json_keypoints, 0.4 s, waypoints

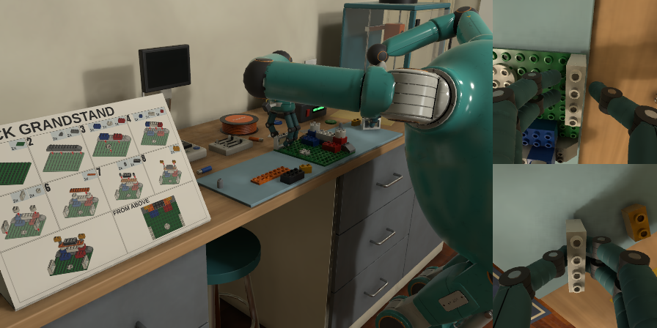R 444 -282 35, 0 0 -100, 83 -55 0, 0, tips 0 -8 145, 12 7 146, -12 6 147. L 540 85 40, -8 0 -100, 100 0 -8, 28, tips 0 23 146, 12 -22 147, -12 -22 147. Base. Camera -319 1129 494, 65 -67 -37, -72 -70 0
{"right": {"points": [443.7, -281.6, 155.1, 435.5, -276.6, 35.1, 452.1, -287.6, 35.2], "thumb": [0.0, -7.5, 144.9], "index": [11.5, 7.0, 146.1], "middle": [-11.5, 6.0, 146.6]}, "left": {"points": [549.2, 85.3, 159.1, 563.8, 84.9, 37.6, 515.9, 85.1, 41.4], "thumb": [0.0, 23.1, 145.8], "index": [11.5, -22.0, 146.7], "middle": [-11.5, -22.0, 146.7]}, "base": [0.0, 0.0, 0.000]}

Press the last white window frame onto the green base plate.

{"right": {"points": [428.1, -208.0, 214.0, 419.8, -203.8, 93.9, 437.6, -212.9, 94.1], "thumb": [0.0, 3.4, 139.3], "index": [11.5, -1.1, 142.2], "middle": [-11.5, -4.6, 141.7]}, "left": {"points": [533.8, 107.3, 229.8, 548.5, 102.4, 108.4, 503.5, 118.7, 111.8], "thumb": [0.0, 23.1, 145.9], "index": [11.5, -21.7, 147.0], "middle": [-11.5, -21.7, 147.0]}, "base": [-0.1, 0.1, 0.000]}
